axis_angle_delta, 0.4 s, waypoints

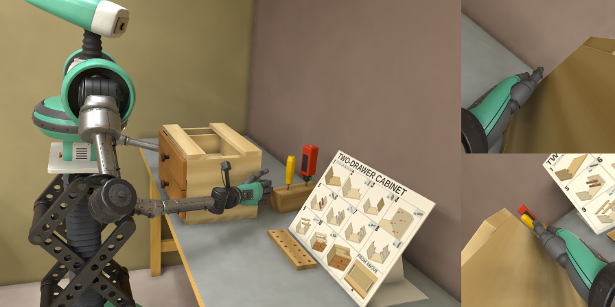R 512 -164 118, 34 93 -14, 94 -34 1, 0, tips 64 96 79, 23 80 105, 4 85 111, -13 78 106, -32 69 91. L 511 162 77, 33 -93 -15, -94 -33 0, 0, tips 64 -96 80, 23 -80 105, 5 -84 111, -13 -78 105, -32 -69 91. Base. Camera -37 -1432 646, 33 90 -30, 94 -33 5

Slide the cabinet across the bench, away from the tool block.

right position: 0.1 0.1 0.0; rotation: 0.06 0.52 -0.85 0.4; thumb: 0.0 0.0 0.0; index: 0.0 0.0 0.0; middle: 0.0 0.0 0.0; ring: 0.0 -0.8 -0.3; little: 0.1 0.0 -0.1
left position: 0.0 0.0 0.0; rotation: -0.22 0.63 0.74 0.5; thumb: 0.0 0.0 0.0; index: 0.0 0.0 0.0; middle: 0.0 -0.1 0.1; ring: 0.0 0.9 -0.3; little: 0.0 0.1 0.0
base: 0.0 0.0 0.0
